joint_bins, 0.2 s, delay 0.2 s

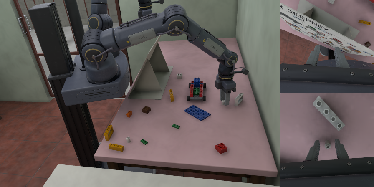R joints 6 75 -1 57 -25 49 9, 616 -223 762, 0 0 -100, 3 -100 0, 37. L joints -32 9 -9 123 -21 58 36, 322 138 1057, 0 0 -100, 0 -100 0, 36. Torso joints 574. Base. Camera 198 -1153 1417, 2 87 -50, 99 -10 -14

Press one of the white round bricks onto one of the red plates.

128 128 128 128 128 128 128 0 128 128 128 128 128 128 128 85 128 128 128 128
